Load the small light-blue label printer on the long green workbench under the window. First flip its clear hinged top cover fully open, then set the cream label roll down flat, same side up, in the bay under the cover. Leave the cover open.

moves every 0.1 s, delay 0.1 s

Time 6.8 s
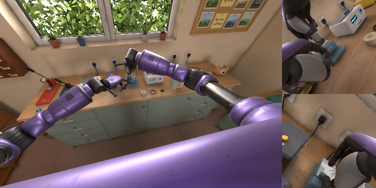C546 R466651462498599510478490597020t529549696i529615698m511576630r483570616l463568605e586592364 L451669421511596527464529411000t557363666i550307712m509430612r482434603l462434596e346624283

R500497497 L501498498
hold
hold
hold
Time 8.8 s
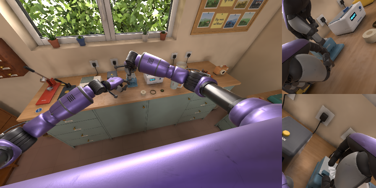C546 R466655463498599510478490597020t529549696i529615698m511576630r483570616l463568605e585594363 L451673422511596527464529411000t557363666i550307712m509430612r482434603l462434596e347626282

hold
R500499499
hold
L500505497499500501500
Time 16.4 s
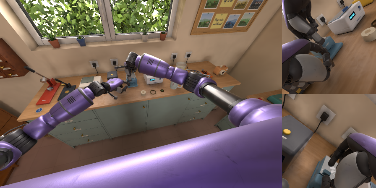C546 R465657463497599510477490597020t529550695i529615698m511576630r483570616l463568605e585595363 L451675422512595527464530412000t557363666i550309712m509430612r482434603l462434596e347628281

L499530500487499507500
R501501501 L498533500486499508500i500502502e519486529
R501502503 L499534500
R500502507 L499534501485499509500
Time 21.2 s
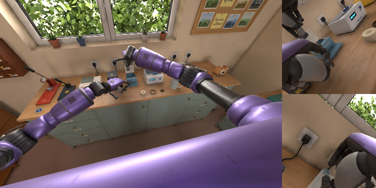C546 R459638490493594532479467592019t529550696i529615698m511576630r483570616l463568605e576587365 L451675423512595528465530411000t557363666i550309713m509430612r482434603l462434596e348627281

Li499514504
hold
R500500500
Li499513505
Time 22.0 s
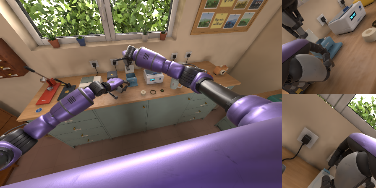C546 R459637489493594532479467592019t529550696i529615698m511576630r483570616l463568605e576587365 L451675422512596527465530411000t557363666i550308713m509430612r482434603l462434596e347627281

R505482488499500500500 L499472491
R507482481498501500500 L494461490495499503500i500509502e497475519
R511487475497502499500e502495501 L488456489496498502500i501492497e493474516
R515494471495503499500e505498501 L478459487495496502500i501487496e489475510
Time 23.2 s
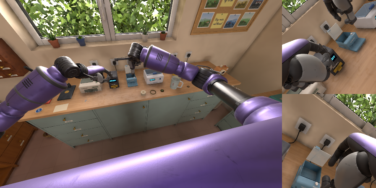C546 R479629455496597522493478597020t529550696i529615698m511576630r483570616l463568605e598590364 L418635404504599512483512402000t557363666i551308713m509430612r482434603l462434596e327605279

R518498465492504497500 L460468484493494503500
R518499469492504497500 L462469484493494503500e490475503
R514499473493504497500 L465471486494494502500
R511499480494503497500 L471477488495495502500
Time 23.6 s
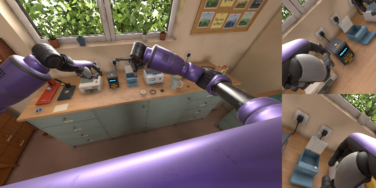C546 R486628440497599515500485599020t529550696i529615698m511576630r483570616l463568605e604590363 L401622397501600505492505400000t557363666i551308712m509430612r482434603l462434596e319596276

R508499486 L480484491496497501500
R505499491496501498500 L488491495497498501500
hold
hold
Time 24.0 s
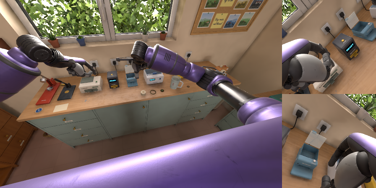C546 R490628435499599511502489599020t529550696i529615698m511576630r483570616l463568605e605591363 L393617393501600501496501400000t557363666i551308712m509430612r482434603l462434596e316591273

hold
L501498499500500501500
hold
hold
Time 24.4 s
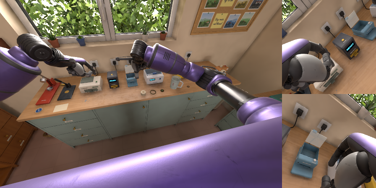C546 R490628435500599510502490599020t529550696i529615698m511576630r483570616l463568605e604590363 L393617393500600500496500400000t557363666i551308712m509430612r482434603l462434596e316590274

R500499498 L500499499
hold
hold
hold
Rt500498502i500503504
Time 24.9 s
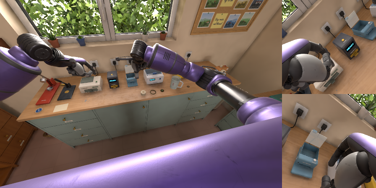C546 R490628435500599510502490599020t529550696i529615698m511576630r483570616l463568605e604590363 L393617394500600500496500400000t557363666i551308712m509430612r482434603l462434596e316590274

Rt499486513i497519516
Rt498462522i495543521
Rt498447518i497550515
R500498498t498450505i501539503
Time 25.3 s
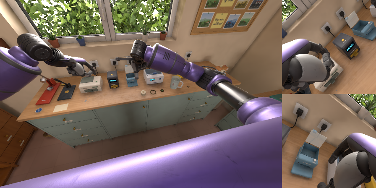C546 R490628435500599510502490599064t528522716i524650719m511576630r483570616l463568605e604590363 L393617394500600500496500400000t557363666i551308712m509430612r482434603l462434596e316590274

Rt499470498
Ri502509497
Rt500496499i500509497
hold
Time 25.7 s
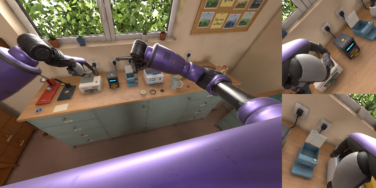C546 R489628435500599510502490599117t526482716i527674720m511576630r483570616l463568605e604590363 L393617394500600500496500400000t557363666i551308712m509430612r482434603l462434596e316590274

hold
hold
hold
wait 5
Rt500503501i500499500
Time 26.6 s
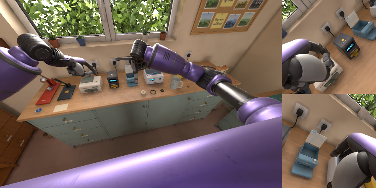C546 R489628435500599510502490599119t526481716i526677719m511576630r483570616l463568605e604590363 L393617394500600500496500400000t557363666i551308712m509430612r482434603l462434596e316590274

R503500496500501500500t500515501i500491500
R505502493500502500500t500517502i500490500
R509505489499504500500t500513500i500493499
R512507485498506500500t500511500i500491499
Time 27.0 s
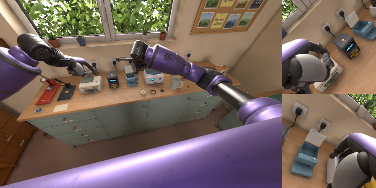C546 R491629433500599510504490599097t527497718i527666720m511576630r483570616l463568605e605591363 L393617394500600500496500400000t557363666i551308712m509430612r482434603l462434596e316590274

R514509481497508500500t500511500i500489500e499507498
R517510478497510500500t500512500i500489500
R518512477496510500500t500511500i500488500
R518515478496510499500t500510500i500489500
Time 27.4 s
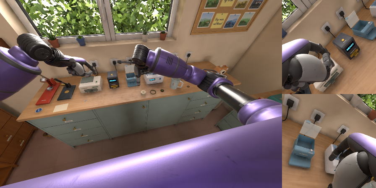C546 R498633425499600508517492598077t527511718i527653720m511576630r483570616l463568605e608594361 L393617394500600500496500400000t557363666i551308712m509430612r482434603l462434596e316590274

R515518482496508498500t500510500i500489500
R511520486497506498500t500510500i500488500
R507522490497504498500t500510500i500488500
R504522493t500509500i500488500e497508497
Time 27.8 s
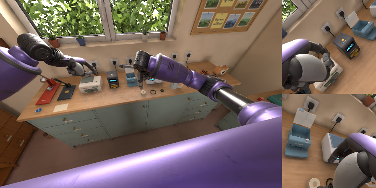C546 R503641418500600505528495596056t527524718i527637720m511576630r483570616l463568605e610600358 L393616394500600500496500400000t557363666i551308712m509430612r482434603l462434596e316590274

R502522496498501499500t500509500i500495500e497507497
R502522498t500500499i500497500m500500499e498510496
R501523498t500508499i500489498m500500496r500501497l501500497e497511496
R501522498t500503500i500498500m500501500r499500500l501500500e498510496
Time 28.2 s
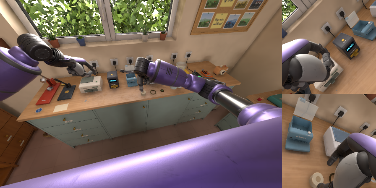C546 R505653417501600502529498596043t527532717i527626719m511576629r483570615l463568604e611605356 L393617393500600500496500400000t557363666i551308712m509430612r482434603l462434596e316590274

R500517499t500504500m500500501r500500501
R500512498l500500501
R500507498
hold
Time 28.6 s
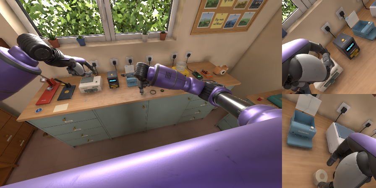C546 R505658417501600502529498596039t527536717i527627720m511576630r483570616l463568604e611608355 L393616394500600500496500400000t557363666i551308712m509430612r482434603l462434596e316590274

hold
hold
R500505498
R499511497501501500500
R499514497
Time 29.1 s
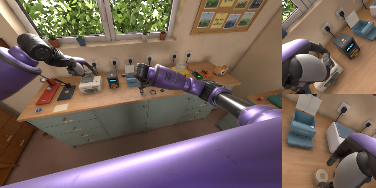C546 R504659417501600503529497596039t527536717i527627720m511576630r483570616l463568604e611609354 L393617394500600500496500400000t557363666i551308712m509430612r482434603l462434596e316590274

R500512498
R501507499
hold
hold
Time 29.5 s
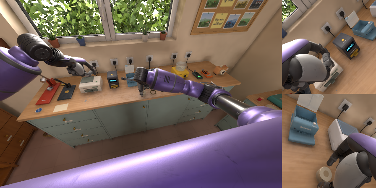C546 R504665417501600503530497595039t527536717i527627720m511576630r483570616l463568604e611611353 L393616394500600500496500400000t557363666i551308712m509430612r482434603l462434596e316590274

Rt499507501i499496500
Ri499488500
Rt500508500
Rt500507500i500493500
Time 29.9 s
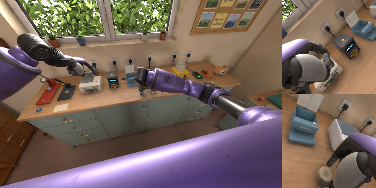C546 R504665417501600503530497595032t526541718i526623720m511576629r483570616l463568604e612611353 L393617394500600500496500400000t557363666i551308712m509430612r482434603l462434596e316590274

Rt500507499i500497499r500500499
Rt501511498i501492498m500500496r500501495l501501496
Rt502513497i502488497m500499494r500500495
Rt502513497i502487497m500499494r500500495l501501496
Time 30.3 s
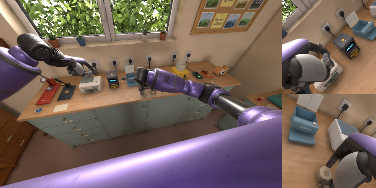C546 R504665417501600503530497595026t526545718i526619720m511576627r483571613l463569602e611611353 L393617394500600500496500400000t557363666i551308712m509430612r482434603l462434596e316590274

Rt501514497i502486496m500500494r500500495l501501496
Rm500500494r500501495l501501496
Rm500500495r500501495l501501496
R500498499i501487497m500500495r499501495l500501496
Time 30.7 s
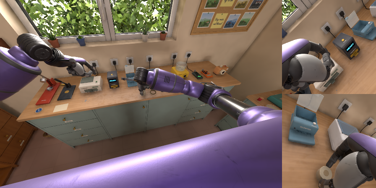C546 R504665417501600503530497595025t526546718i527618719m511575619r483571607l463571596e611611353 L393617394500600500496500400000t557363666i551308712m509430612r482434603l462434596e316590274

R500491498m500500495r499501495l500501496
R500482498501502501500m500501495r499501495l500501496e493493505
R498471500502504501500e489489508
R495464502502505501500m500502497r500502497l500501497e482487510
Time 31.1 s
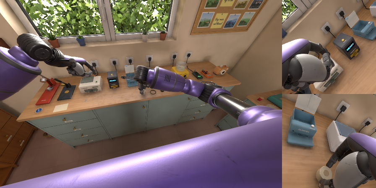C546 R504660417500600505532496595025t526546718i526618719m512576613r482572601l462572591e611610353 L393617394500600500496500400000t557363666i551308712m509430612r482434603l462434596e316590274

R486461507503508501500e469487512
R477464514505511502500m500502498r500503498e458488513
R469471522506512502500e448489512
R466478528506512502500e445488510
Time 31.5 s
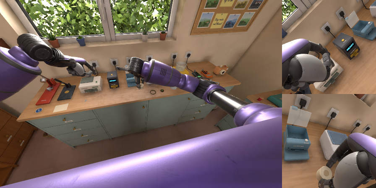C546 R497645422497599511544492589026t526546718i526618719m511578610r483574598l462573589e602605358 L393617394500600500496500400000t557363666i551308712m509430612r482434603l462434596e316590275

R469485534506511502500e449487508
R473490537506509502500e455488505
R477494540505506502500e462488503
R480496541505503502500e466488502
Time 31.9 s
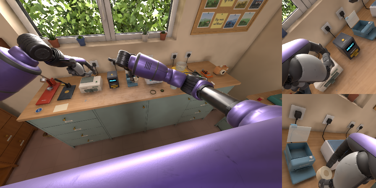C546 R484640437498599515558489581027t526546718i526618719m511579610r483575598l461573589e581599361 L393617393500600501496501400000t557363666i551308712m509430612r482434603l462434596e316590274

R482498542505502502500e468489501
R483499543506502502500e467489500
R483499543506503503500e464487499
R484500541506502503500 L500499499
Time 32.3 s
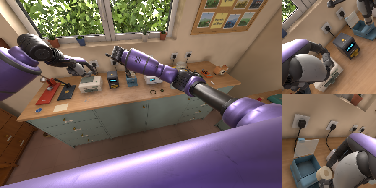C546 R476640456499599517562488578027t526546718i526618719m511579610r483575598l461573589e567592362 L393617393499600501497501400000t557363666i551308712m509430612r482434603l462434596e316590274

R487503534506501502500
R491509525506501502500
R495515516
R498519508
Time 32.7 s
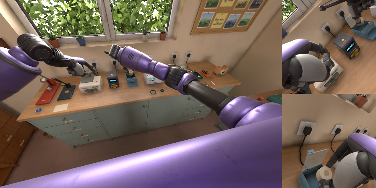C546 R470643470498598518564487576027t526546718i526618719m511579610r483575598l461573589e553586361 L393617394500600501496500400000t557363666i551308712m509430612r482434603l462434596e316590274

R500520503
R501517501
R501510500503500501500
hold
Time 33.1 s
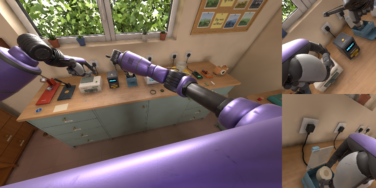C546 R470651472497598521564485575027t526546718i526618719m511579610r483575598l461573589e552590359 L393617394500600500496500400000t557363666i551308712m509430612r482434603l462434596e316590274

R500499498
hold
hold
R500501499
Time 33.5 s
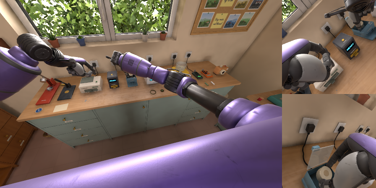C546 R470651472497597523564485575027t526546718i526618719m511579610r483575598l461573589e553592359 L393617394500600500496500400000t557363666i551308712m509430612r482434603l462434596e316590274

R500502498499500500500
R500503498
R500503498
R501503499
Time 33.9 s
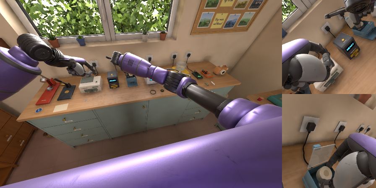C546 R470653472497598522564485575027t526546718i526618719m511579610r483575598l461573589e552592359 L393617394500600500496500400000t557363666i551308712m509430612r482434603l462434596e316590274

R501503499
R501503499
R500503499e486495497
R500503500e486492498
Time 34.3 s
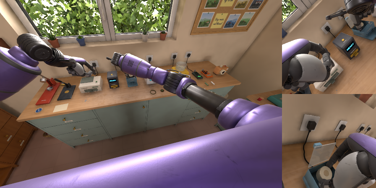C546 R470655473497598522564485575027t526546718i526618719m511579610r483575598l461573589e552593358 L393617394500600500496500400000t557363666i551308712m509430612r482434603l462434596e316590274

R501503500e486491498
R501502500e486491498
R500502499e485491498
hold
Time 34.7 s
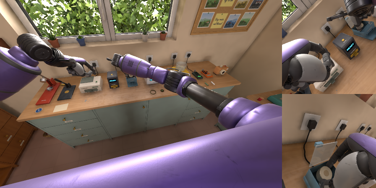C546 R470657473497597522564485575026t526546718i526618719m511579610r483575598l461573589e552591359 L393617394500600500496500400000t557363666i551308712m509430612r482434603l462434596e316590274

hold
R500499498
hold
Rt501510498i502490498
Rt500503499i500497499
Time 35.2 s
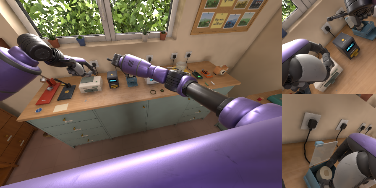C546 R470657473496598522564485575026t526546718i526619719m511579610r483575598l461573589e552590360 L393617394500600500496500400000t557363666i551308712m509430612r482434603l462434596e316590274

Rt500499500i500501500
Rt500498500
hold
R500497498
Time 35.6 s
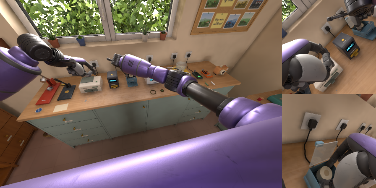C546 R470657473496598522564486575027t525546717i526620719m511579610r483575598l461573589e552590359 L393617394500600500496500400000t557363666i551308712m509430612r482434603l462434596e316590274

R500495497
R500491496
R500487495
R501482496r501500500l499500500
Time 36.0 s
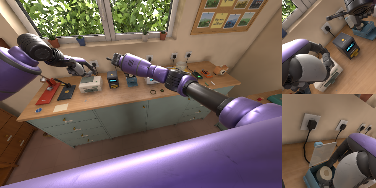C546 R470655472496597522564485575029t525544717i526621719m511579610r483575598l461573589e553589360 L393617393500600500496500400000t557363666i551308712m509430612r482434603l462434596e316590274

R502479497t501499500m500500501r501500501l499500501
R502475497m500498509r501496505l500499503
R502470495t501495500i500504500m500496513r500497511l501497509
R505465490499498499500t500487500i500513500m500497513r500497508l501498506
